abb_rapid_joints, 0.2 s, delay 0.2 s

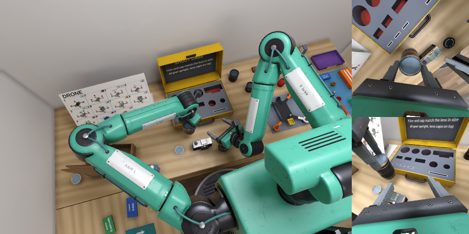R joints 108 -6 -132 141 -154 92 -36, 390 17 155, 78 27 -57, 34 -94 2, 89. L joints 105 39 -111 125 -87 73 -160, 451 137 176, -1 -1 -100, -89 -46 1, 58. Torso joints 652. Base. Camera 98 259 1097, 40 -8 -91, -35 -93 -8
T_ROB_R: MoveAbsJ [108.4,-6.1,-132.4,141.3,-154.3,92.0,-35.7], vmax, fine, tool0;
T_ROB_R: g_MoveTo 89.4;
T_ROB_L: MoveAbsJ [105.1,39.0,-111.5,124.5,-86.7,73.3,-159.9], vmax, fine, tool0;
T_ROB_L: g_MoveTo 57.8;
Set_torso [651.9];
Set_base [0.0,0.0,0.0];

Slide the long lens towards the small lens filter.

T_ROB_R: MoveAbsJ [124.3,12.1,-134.8,137.9,-116.0,46.4,-69.7], vmax, fine, tool0;
T_ROB_L: MoveAbsJ [103.7,51.5,-116.4,124.1,-91.7,71.9,-155.0], vmax, fine, tool0;
T_ROB_L: g_MoveTo 48.3;
Set_torso [653.8];
